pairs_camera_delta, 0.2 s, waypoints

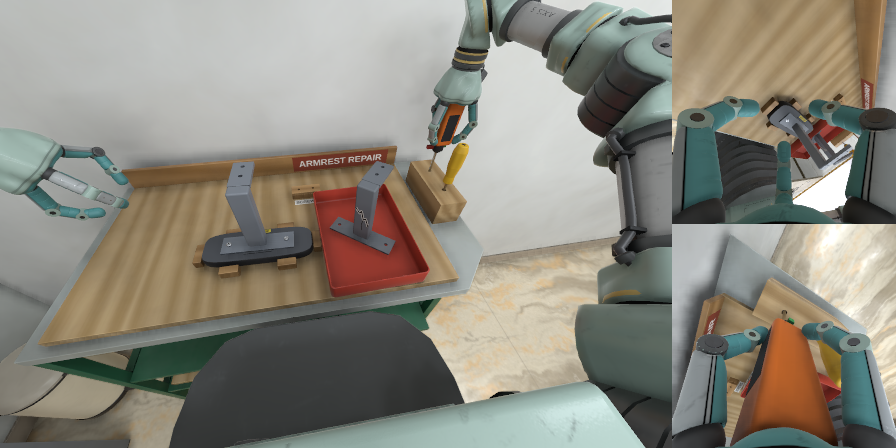R 263 -219 586, 0 66 75, 18 74 -65, 41, tips 0 -28 146, 29 15 146, -22 13 146. L -405 -47 429, 39 39 83, -4 -90 44, 62, tips 0 39 141, 33 -20 141, -34 -20 141. Base. Head -8 48. Camera 1316, 0 -67 -75

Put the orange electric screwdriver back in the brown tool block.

R: position x=+1 y=+25 z=+28 rotation rx=-0.2 ry=-0.8 rz=-0.4 grip=-14 thumb thumb_x=+1 thumb_y=+27 thumb_z=-12 index index_x=-43 index_y=-21 index_z=-29 middle middle_x=+37 middle_y=-18 middle_z=-27 | L: position x=+0 y=+0 z=+0 rotation rx=+0.0 ry=+0.5 rz=-0.2 grip=-1 thumb thumb_x=+0 thumb_y=-1 thumb_z=+0 index index_x=+0 index_y=+0 index_z=+0 middle middle_x=+0 middle_y=+0 middle_z=+0 | base forward=+0 left=+0 turn_left=+0.0 | head pan=-0.1 tilt=-0.3
